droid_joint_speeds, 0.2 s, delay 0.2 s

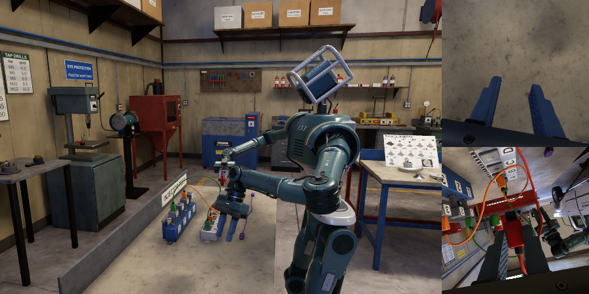R joints 54 64 -74 97 -34 49 -89, 450 -164 189, 10 93 -37, -99 11 3, 19. L joints 58 67 -70 120 -127 91 -80, 426 344 153, 25 28 -93, 75 -66 0, 35. Torso joints 495. Base. Camera 401 1220 628, 4 -98 -20, -100 -4 0

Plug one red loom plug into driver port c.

[0.08, -0.67, -0.26, -0.37, -0.19, -0.42, 0.09, 1.00, 0.00, 0.00, 0.00, 0.00, 0.00, 0.00, 0.00, 0.68, 0.001, 0.000, 0.000, 0.00]
